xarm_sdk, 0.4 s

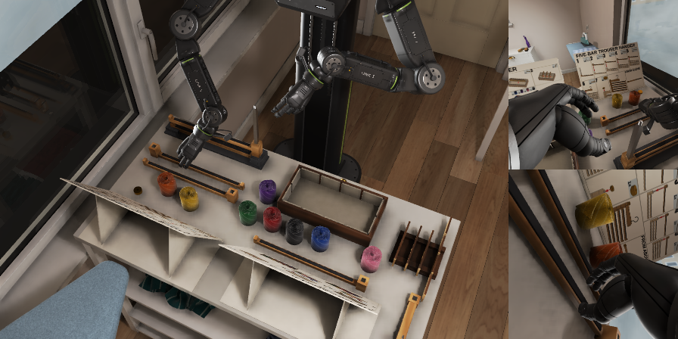R 532 -235 37, 1 -47 -88, 100 1 1, 27, tips 13 20 104, 20 60 105, 5 59 105, -9 34 55, -18 33 50. L 404 52 310, 1 -57 -82, -100 -1 -1, 42, tips 13 -12 105, 20 -67 105, 5 -67 105, -8 -33 55, -18 -33 50. Base. Camera 1419 540 1463, -53 -31 -79, -46 89 -4
right.set_servo_cartesian([532.2, -234.7, 37.5, 179.6, 28.0, 90.3])
right.set_gripper_position(287)
right.move_thumb(12.6, 19.6, 104.0)
right.move_index(20.0, 59.6, 105.0)
right.move_middle(5.1, 59.2, 105.1)
right.move_ring(-8.5, 33.8, 55.3)
right.move_little(-17.9, 33.0, 50.3)
left.set_servo_cartesian([404.1, 52.3, 309.6, -179.6, -35.0, -89.9])
left.set_gripper_position(448)
left.move_thumb(12.7, -11.8, 104.6)
left.move_index(20.2, -66.8, 105.0)
left.move_middle(5.0, -66.9, 105.2)
left.move_ring(-8.4, -33.3, 55.0)
left.move_little(-17.8, -32.7, 50.0)
base.move(0.0, 0.0, 0.0)

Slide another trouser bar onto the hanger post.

right.set_servo_cartesian([531.9, -233.9, 14.2, 179.5, 28.0, 90.3])
right.set_gripper_position(284)
right.move_thumb(12.7, 19.4, 104.0)
right.move_index(20.0, 59.7, 105.0)
right.move_middle(5.0, 59.0, 105.6)
right.move_ring(-8.6, 34.1, 55.7)
right.move_little(-17.6, 33.0, 50.4)
left.set_servo_cartesian([404.2, 52.5, 309.5, -179.6, -35.0, -89.9])
left.set_gripper_position(447)
left.move_thumb(12.6, -11.5, 104.5)
left.move_index(20.2, -66.3, 104.9)
left.move_middle(4.9, -66.8, 105.2)
left.move_ring(-8.5, -33.4, 55.0)
left.move_little(-17.9, -33.1, 49.8)
base.move(0.0, 0.1, 0.0)
